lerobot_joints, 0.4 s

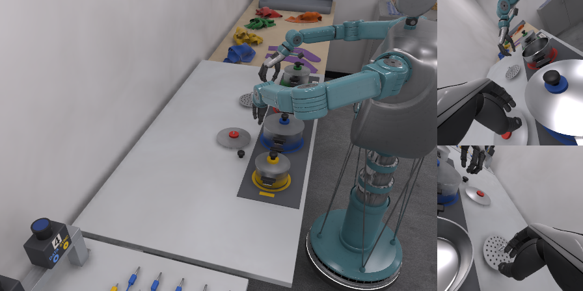R joints 74 32 -78 77 77 -47 -7, 589 -102 962, 4 5 -100, 65 76 6, 22, tips 15 28 124, 21 66 125, 4 65 125. L joints 98 64 -115 108 94 -28 -12, 473 240 970, 4 -6 -100, -64 77 -7, 23, tips 15 -28 124, 21 -65 125, 4 -66 126. Torso joints 364. Base. Camera -59 1418 1796, 42 -68 -60, -85 -52 0
{"right_j1.pos": 74.0, "right_j2.pos": 31.6, "right_j3.pos": -77.8, "right_j4.pos": 77.2, "right_j5.pos": 77.4, "right_j6.pos": -46.7, "right_j7.pos": -6.9, "right_grip.pos": 23, "right_thumb_x.pos": 15.2, "right_thumb_y.pos": 28.3, "right_thumb_z.pos": 124.0, "right_index_x.pos": 21.4, "right_index_y.pos": 65.7, "right_index_z.pos": 125.1, "right_middle_x.pos": 3.9, "right_middle_y.pos": 65.3, "right_middle_z.pos": 125.1, "left_j1.pos": 98.5, "left_j2.pos": 64.3, "left_j3.pos": -115.3, "left_j4.pos": 107.9, "left_j5.pos": 93.7, "left_j6.pos": -27.9, "left_j7.pos": -12.3, "left_grip.pos": 24, "left_thumb_x.pos": 14.5, "left_thumb_y.pos": -27.7, "left_thumb_z.pos": 124.5, "left_index_x.pos": 20.9, "left_index_y.pos": -65.4, "left_index_z.pos": 125.1, "left_middle_x.pos": 4.4, "left_middle_y.pos": -65.6, "left_middle_z.pos": 125.6, "t1.pos": 364.5, "forward.pos": 0.0, "left.pos": 0.0, "turn_left.pos": 0.0}

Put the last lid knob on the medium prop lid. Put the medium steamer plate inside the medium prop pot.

{"right_j1.pos": 75.9, "right_j2.pos": 22.6, "right_j3.pos": -80.2, "right_j4.pos": 69.4, "right_j5.pos": 61.7, "right_j6.pos": -48.3, "right_j7.pos": 18.5, "right_grip.pos": 23, "right_thumb_x.pos": 14.7, "right_thumb_y.pos": 27.9, "right_thumb_z.pos": 123.3, "right_index_x.pos": 21.5, "right_index_y.pos": 65.7, "right_index_z.pos": 125.1, "right_middle_x.pos": 3.4, "right_middle_y.pos": 65.2, "right_middle_z.pos": 125.0, "left_j1.pos": 96.6, "left_j2.pos": 69.0, "left_j3.pos": -115.9, "left_j4.pos": 100.1, "left_j5.pos": 99.1, "left_j6.pos": -28.1, "left_j7.pos": -18.9, "left_grip.pos": 23, "left_thumb_x.pos": 14.6, "left_thumb_y.pos": -27.8, "left_thumb_z.pos": 124.5, "left_index_x.pos": 21.0, "left_index_y.pos": -65.2, "left_index_z.pos": 125.0, "left_middle_x.pos": 4.4, "left_middle_y.pos": -65.5, "left_middle_z.pos": 125.7, "t1.pos": 364.4, "forward.pos": 0.0, "left.pos": -0.1, "turn_left.pos": 0.0}
